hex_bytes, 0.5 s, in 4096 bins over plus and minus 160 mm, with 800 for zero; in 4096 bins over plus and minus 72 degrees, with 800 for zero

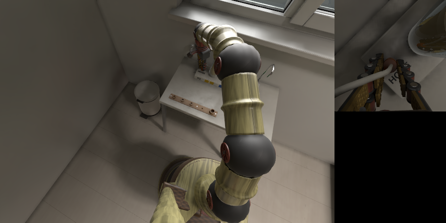R 244 721 680, 25 96 10, 38 -1 -92, 22. Base. Camera 1504, 0 90 43, 100 0 0

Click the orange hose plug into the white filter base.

81080379F7FD7F77FCB60800800800
